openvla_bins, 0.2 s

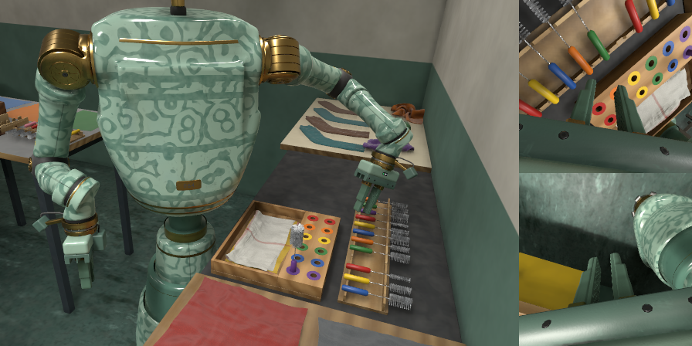R -380 236 857, -3 95 31, -19 -31 93, 15. L 279 94 1041, -35 92 16, -83 -22 -51, 26. Base. Camera 646, 5 -90 -43

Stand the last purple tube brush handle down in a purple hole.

128 128 128 128 128 128 35 138 123 142 147 112 128 60 128 128 128
